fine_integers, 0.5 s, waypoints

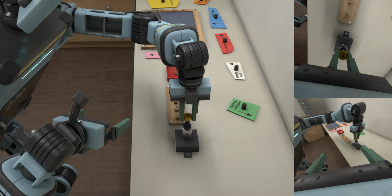R 465 -195 270, 9 93 -36, 100 -7 6, 110. L 610 74 110, -1 0 -100, 93 37 0, 24. Base. Camera 810 -883 884, -26 77 -59, 95 32 -1
46504,-19465,26974,-15203,-14728,-11131,11000,61012,7374,10970,-17662,-25908,27,2428,0,0,0

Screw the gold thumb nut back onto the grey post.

46503,-19465,26973,-15201,-14729,-11131,11000,61033,7485,10638,-21357,-22984,-7,0,7,-6,0
